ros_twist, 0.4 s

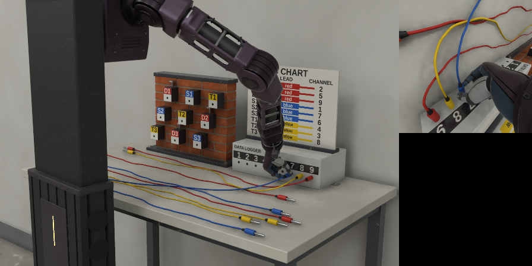R 510 -259 40, 69 -36 -63, -9 83 -56, 7, tips 12 26 104, 14 54 105, 5 37 55, -8 35 48, -18 35 43. Base. Camera -913 -1335 561, 68 70 -22, 72 -70 0

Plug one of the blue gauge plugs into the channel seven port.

twist: {linear: {x: -0.041, y: -0.003, z: -0.002}, angular: {x: 0.00, y: 0.00, z: -0.02}}
gripper: {position: 0.009}
thumb: {thumb_x: 0.000, thumb_y: -0.003, thumb_z: 0.000}
index: {index_x: 0.000, index_y: 0.000, index_z: 0.000}
middle: {middle_x: 0.000, middle_y: 0.000, middle_z: 0.009}
ring: {ring_x: 0.000, ring_y: -0.002, ring_z: 0.007}
little: {little_x: 0.001, little_y: -0.002, little_z: 0.009}
cmd_vel: {linear: {x: 0.000, y: 0.000}, angular: {z: 0.000}}
